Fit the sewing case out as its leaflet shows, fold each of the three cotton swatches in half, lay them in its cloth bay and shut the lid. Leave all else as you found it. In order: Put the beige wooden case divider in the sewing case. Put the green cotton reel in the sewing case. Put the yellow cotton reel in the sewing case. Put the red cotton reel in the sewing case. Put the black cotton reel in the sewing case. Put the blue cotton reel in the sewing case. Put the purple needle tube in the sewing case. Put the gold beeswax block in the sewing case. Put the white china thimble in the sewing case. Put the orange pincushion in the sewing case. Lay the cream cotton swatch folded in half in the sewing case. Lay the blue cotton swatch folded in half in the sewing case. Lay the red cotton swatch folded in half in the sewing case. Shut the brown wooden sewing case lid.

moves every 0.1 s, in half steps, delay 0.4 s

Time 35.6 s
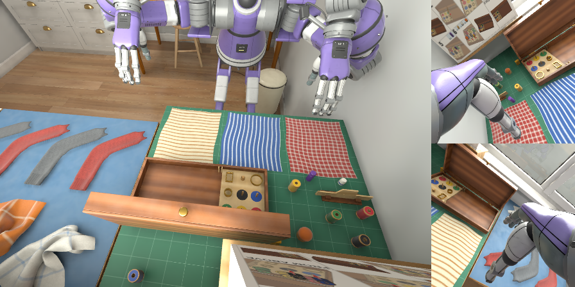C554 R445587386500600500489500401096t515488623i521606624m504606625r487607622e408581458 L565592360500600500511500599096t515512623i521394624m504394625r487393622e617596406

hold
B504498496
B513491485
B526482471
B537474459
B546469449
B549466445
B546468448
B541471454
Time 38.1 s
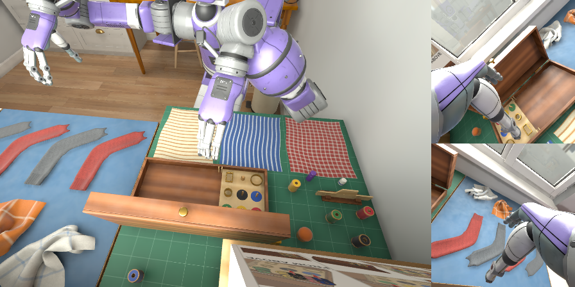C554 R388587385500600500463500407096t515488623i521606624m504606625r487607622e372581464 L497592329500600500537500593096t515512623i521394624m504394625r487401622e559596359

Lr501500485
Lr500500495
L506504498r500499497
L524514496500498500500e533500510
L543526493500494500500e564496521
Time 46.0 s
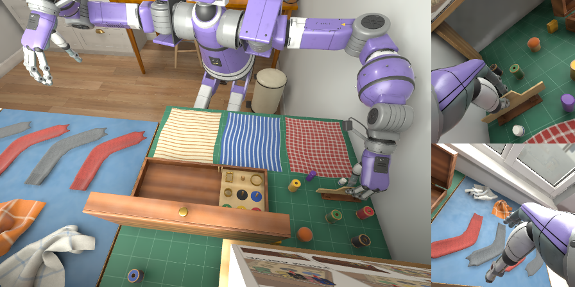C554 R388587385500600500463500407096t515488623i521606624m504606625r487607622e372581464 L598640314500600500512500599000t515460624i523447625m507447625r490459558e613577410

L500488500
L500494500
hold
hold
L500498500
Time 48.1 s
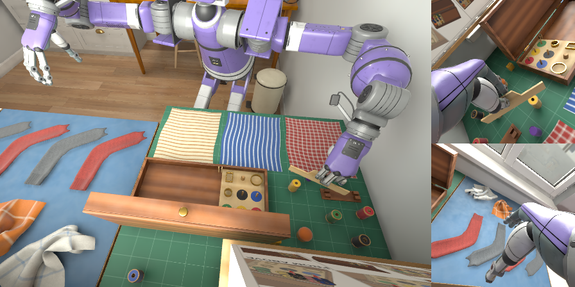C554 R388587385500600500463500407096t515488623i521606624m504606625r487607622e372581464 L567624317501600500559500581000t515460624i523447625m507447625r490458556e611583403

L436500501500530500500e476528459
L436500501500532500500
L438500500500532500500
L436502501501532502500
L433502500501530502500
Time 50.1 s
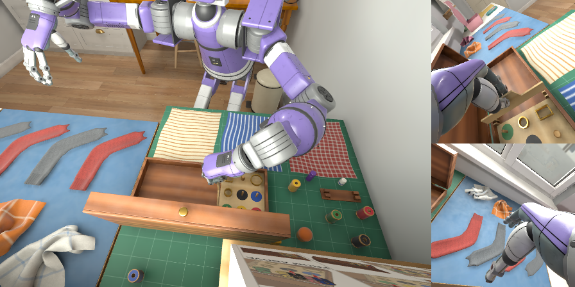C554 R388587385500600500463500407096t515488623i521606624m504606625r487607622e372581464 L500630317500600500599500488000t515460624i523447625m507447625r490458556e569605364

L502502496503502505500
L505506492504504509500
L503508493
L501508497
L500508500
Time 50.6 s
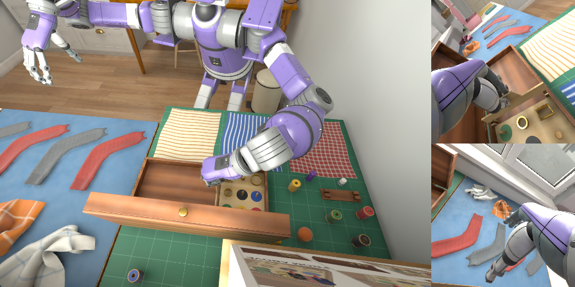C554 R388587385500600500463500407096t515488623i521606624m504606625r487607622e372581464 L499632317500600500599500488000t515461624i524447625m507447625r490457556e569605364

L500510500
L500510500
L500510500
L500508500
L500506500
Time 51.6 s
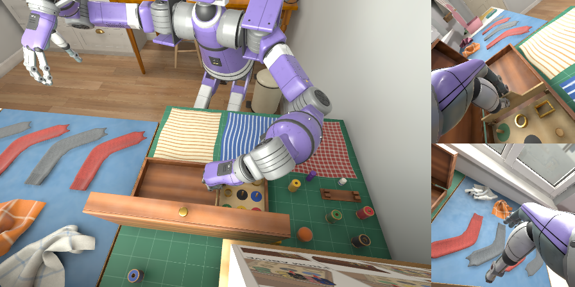C554 R388587385500600500463500407096t515488623i521606624m504606625r487607622e372581464 L500636316496600501599504487000t515461624i524447625m507447625r490457556e569608365

L500510500
L500514500
L500514500
L500514500
L500514500
L500514500
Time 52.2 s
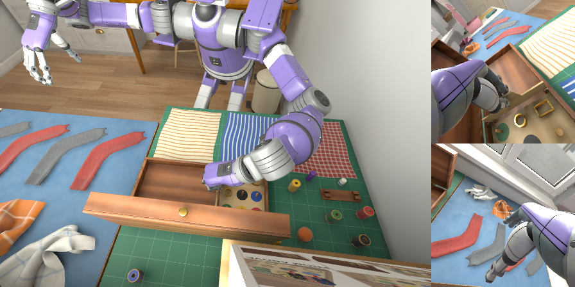C554 R388587385500600500463500407096t515488623i521606624m504606625r487607622e372581464 L500637316496600501599504487000t515461624i524447625m507447625r490457556e569608365

L500512500
L500510500
L500508500
hold
hold
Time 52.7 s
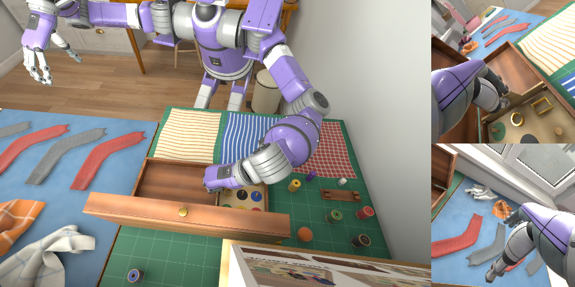C554 R388587385500600500463500407096t515488623i521606624m504606625r487607622e372581464 L500641316496600501599504487000t515461624i524447625m507447625r490457556e569610365

L502504499t503481493
hold
L500506500
L500508500
hold
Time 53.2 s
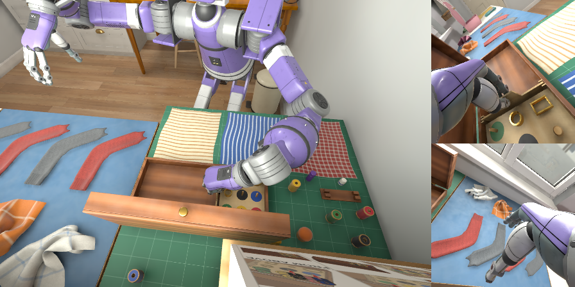C554 R388587385500600500463500407096t515488623i521606624m504606625r487607622e372581464 L500642316496600501599504486000t515461624i524447625m507447625r490457556e569610365

hold
L501504502
L501502502
L500500500
L500496500
hold
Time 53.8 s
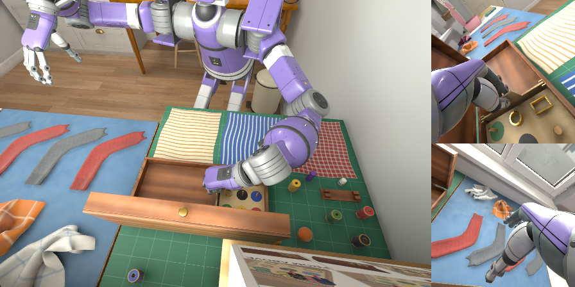C554 R388587385500600500463500407096t515488623i521606624m504606625r487607622e372581464 L500642316496600501599505487000t515460624i524447625m507447625r490457556e569610366

hold
hold
L500502500
L500504500
hold
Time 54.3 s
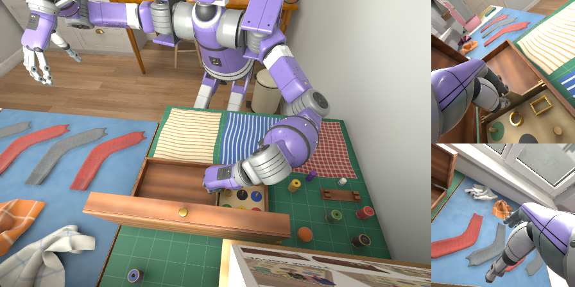C554 R388587385500600500463500407096t515488623i521606624m504606625r487607622e372581464 L500642316496600501599504487000t515461624i524447625m507447625r490457556e569610365

hold
Lt502486494i498508497m499508496
Lt501495498i499503499m500503499
Lt500501500i500499500m500499500
Lt500501500i500498500
Lt500501500i500498500m500498500
Lt500502500i500498500m500497500
Lt500505500i500494500m500493500r500501501
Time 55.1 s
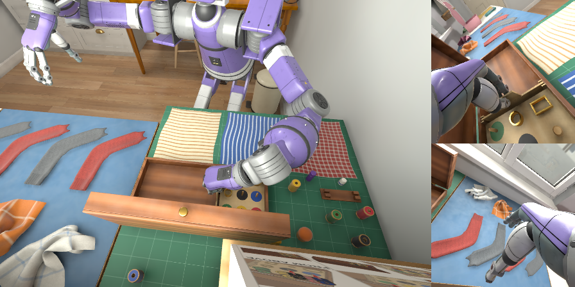C554 R388587385500600500463500407096t515488623i521606624m504606625r487607622e372581464 L500642316496600501599504487000t515462624i524447626m507447625r490457556e569610366

Lt500508500i500491500m500491500r500501505
Lt500506500r500501505
Lr500501505
Lr500501505
Lr500501504
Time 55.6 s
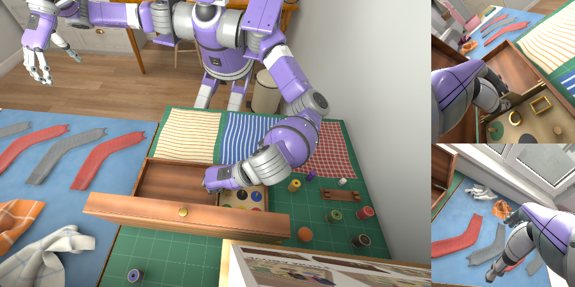C554 R388587385500600500463500407096t515488623i521606624m504606625r487607622e372581464 L500642316496600501599504487009t515466624i524442626m507441625r490458557e569610366

Li499500500r500501503
hold
Lm499500500
hold
hold
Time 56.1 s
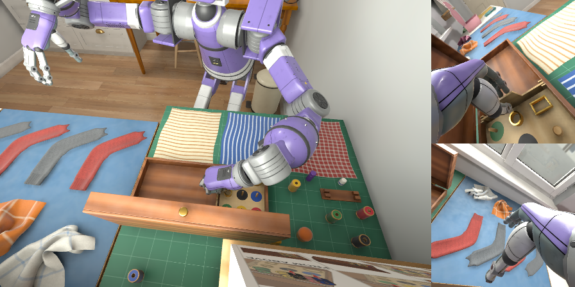C554 R388587385500600500463500407096t515488623i521606624m504606625r487607622e372581464 L500642316496600501599504487020t515470624i524435626m507435626r490459565e569610366

L500478500500500496500t500506500i500495500m500495500e502482496
L504456500498496494500t500511500i500489500m500489500
L518438498498486494500t500513500i500487500m500487500
L533438495498474497500
L551450493499466498500
L559468493500464500500
L564482492500462500500
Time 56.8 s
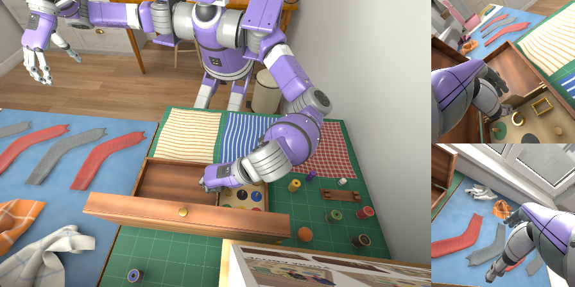C554 R388587385500600500463500407096t515488623i521606624m504606625r487607622e372581464 L500636316499600501599501488034t515478624i523428626m506428626r490460566e570606365

L563490490500462500500
L560496490500464500500
L560498490500462500500
L557502489502462499500
L559500488500462500500
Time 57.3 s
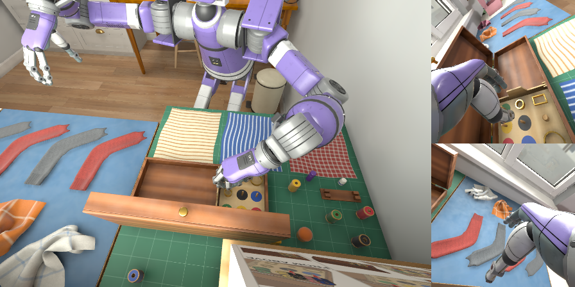C554 R388587385500600500463500407096t515488623i521606624m504606625r487607622e372581464 L515627315500600499598500520048t515484624i523422626m506422626r490460566e584602371

L556502487500464500500
L558500486500462500500e535478532
L555502486500462500500
L555500486500464500500
L555504486500464500500
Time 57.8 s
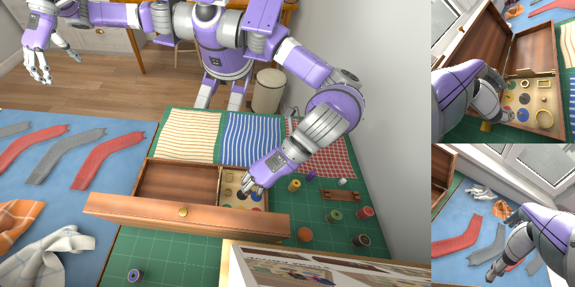C554 R388587385500600500463500407096t515488623i521606624m504606625r487607622e372581464 L530626312500600500586500552048t515484624i523422626m506422626r490460566e594599380

L557502485500462500500
L557504485500462500500
L557502485499462498500
L558502484499462498500
L558504484500462500500
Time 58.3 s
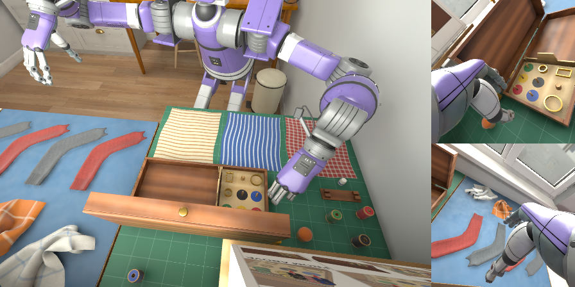C554 R388587385500600500463500407096t515488623i521606624m504606625r487607622e372581464 L545627308500600500563500578048t515484624i523422626m506422626r490460566e601595387

L558504484500462500500
L555504486500462500500
L552506485499462498500
L552508485499462498500
L551512484500462500500
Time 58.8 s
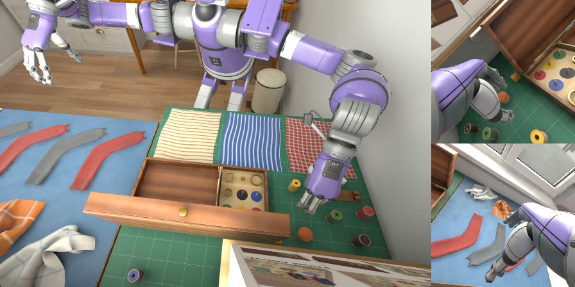C554 R388587385500600500463500407096t515488623i521606624m504606625r487607622e372581464 L560628304500600500533500594048t515484624i523422626m506422626r490460566e604592391

L554516484500464500500
L557526485502470499500
L555532486499478498500
L538536489499488498500
L523534495
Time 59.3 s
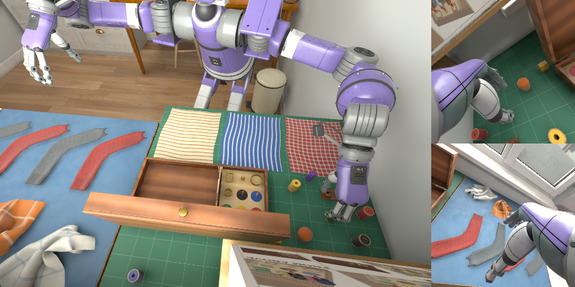C554 R388587385500600500463500407096t515488623i521606624m504606625r487607622e372581464 L574630300499600500499500600048t515484624i523422626m506422626r490460566e605592392

L508522497
hold
hold
hold
L500506500t500497500i500501500m500501500
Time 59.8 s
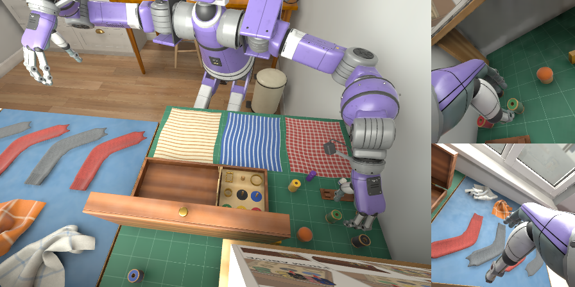C554 R388587385500600500463500407096t515488623i521606624m504606625r487607622e372581464 L584638297500600500485500599048t515484624i523422626m506422626r490460566e605593392

L500514500t500490499i500505499m500505499r500500499
L498524501t500497500i500502500m500502500r500500501
L498528501t501491499i500505499m500505499r500500499
L498530501t500504500i501500500m501500500r500500501
L500528500
L500524500i500498501
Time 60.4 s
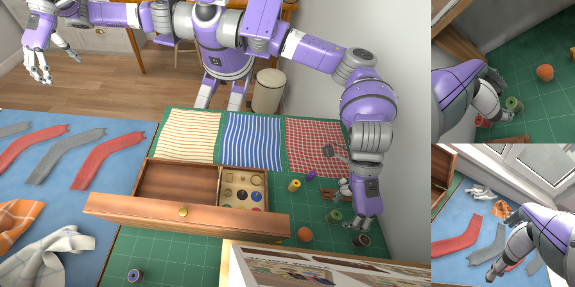C554 R388587385500600500463500407096t515488623i521606624m504606625r487607622e372581464 L584640297500600500485500599039t515479624i523424625m506424625r490460565e605593393

L500516500m500499500
L498508501
Lt500500501
L500500500
hold
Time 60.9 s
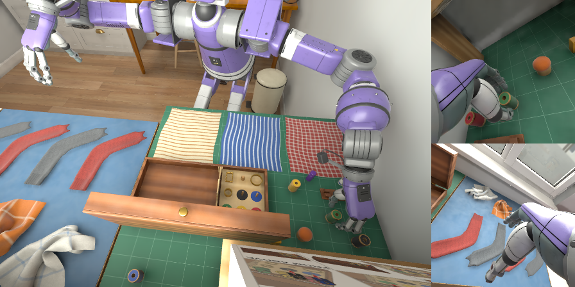C554 R388587385500600500463500407096t515488623i521606624m504606625r487607622e372581464 L584647297500600500485500599042t515481624i524424626m507425625r490460566e605595393

Lt500497500i500504499m500502500
Lt500494500i500507500m500504501
Li500506500m500504501
Lt500495500i500505500m500505500
Lt500495500i500506500m500506500
Lt500495500i500506500m500506500
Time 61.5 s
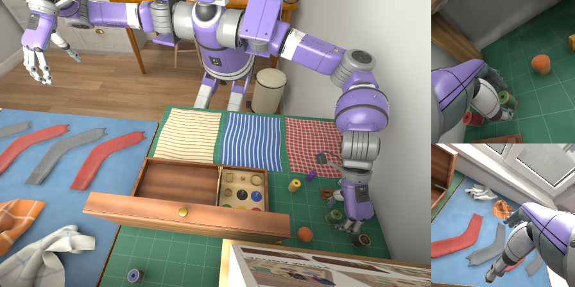C554 R388587385500600500463500407096t515488623i521606624m504606625r487607622e372581464 L584648297500600500485500599040t515481625i524426625m507426625r490460566e605595393

Lt500495500i500506500m500506500
Lt500499500i500501500m500506500
Lt500498499i500502499m500502499
Lt501491497i499505498m499503498r500500499
Lt501484496i499508498m499505497r500500497
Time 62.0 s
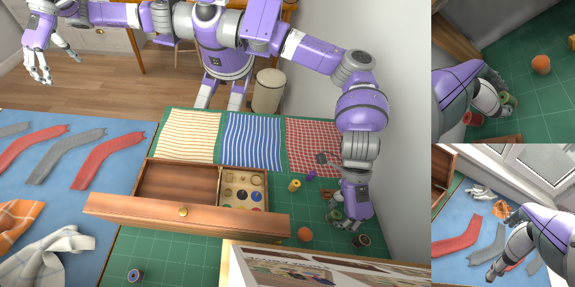C554 R388587385500600500463500407096t515488623i521606624m504606625r487607622e372581464 L584648297500600500485500599024t515473625i524435626m507434626r490460566e605595393

hold
Lt501487497r500500497
Lt501487497m500506498r500500497
Li499508498
Lr500500497
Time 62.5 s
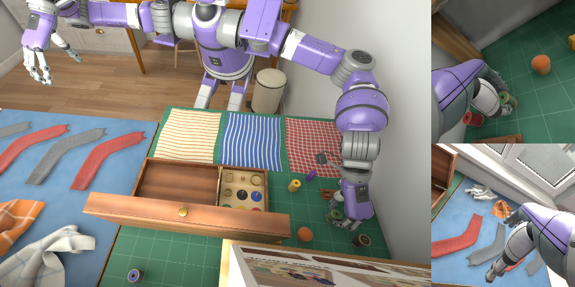C554 R388587385500600500463500407096t515488623i521606624m504606625r487607622e372581464 L584648297500600500485500599021t515472624i524436626m506436625r490460564e605595393

Lt502486496r500499497
L500496500t502485496m500507498
L500480500r500499497
L497462502i498509497m500507497r500499498
L480446510500502500500t502484495
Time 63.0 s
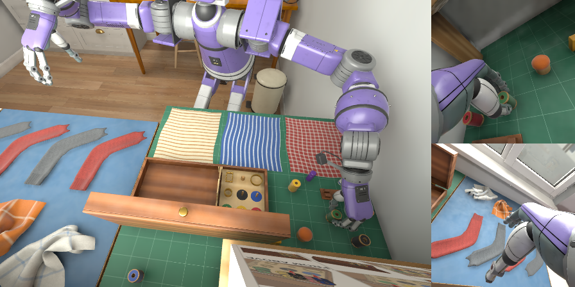C554 R388587385500600500463500407096t515488623i521606624m504606625r487607622e372581464 L584648297500600500485500599021t515472624i524437626m506436625r490460560e605595393

L460440516500506500500r500499499
L442450521500508500500t502483495r500499499
L428464521500510500500t502482495m499508497
L418480520501512502500e490504485
L417488515501512502500i499509497e486506478
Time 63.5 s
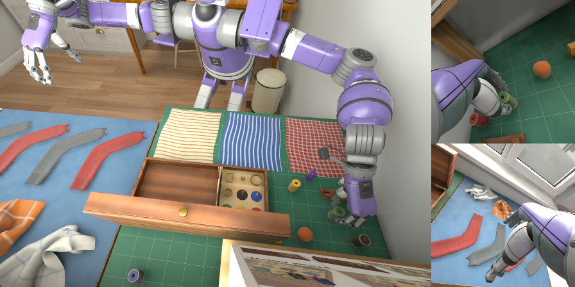C554 R388587385500600500463500407096t515488623i521606624m504606625r487607622e372581464 L581639298500600500486500599020t515472624i524437626m507436625r490458557e606593393

L414492515500512500500
L414494515500510500500
L415496512501510502500
L413498513503510501500
L414498510502510499500
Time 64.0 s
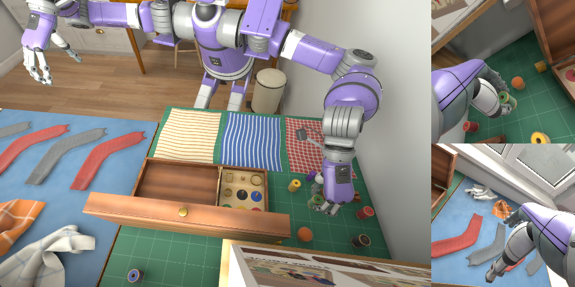C554 R388588385500600500463500407096t515488623i521606624m504606625r487607622e371582464 L562632303500600500496500600020t515472624i524437626m506436625r490457556e603594389

L413500509500512500500
L416500502500512500500
L412502497500512500500
L412502490500512500500
L416504485500512500500
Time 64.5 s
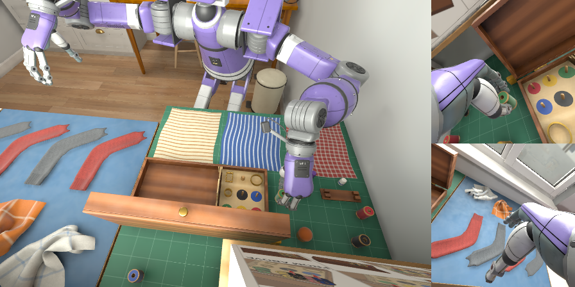C554 R388587385500600500463500407096t515488623i521606624m504606625r487607622e372581464 L539631307500600500505500600020t515472624i524437625m506436625r490457556e594600380

L424504485498510501500
L432508487498508501500
L447512489500506500500e462504482
L466516491500504500500
L483510496
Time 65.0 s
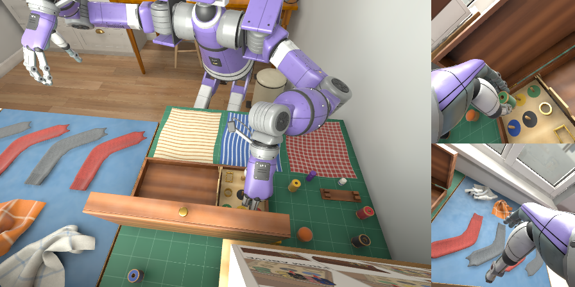C554 R388587385500600500463500407096t515488623i521606624m504606625r487607622e372581464 L517632305500600500516500599020t515472624i524437625m506436625r490457556e579605369

hold
hold
hold
L500502500499500503500
L498502501500500504500
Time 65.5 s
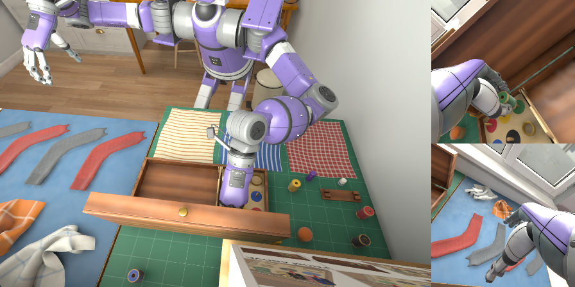C554 R388588385500600500463500407096t515488623i521606624m504606625r487607622e372581465 L507634302500600500520500598020t515472624i524437625m506436625r490457556e573606366

L498504501t503482495i498510497
L500504500
L500506500
L500506500
L500508500
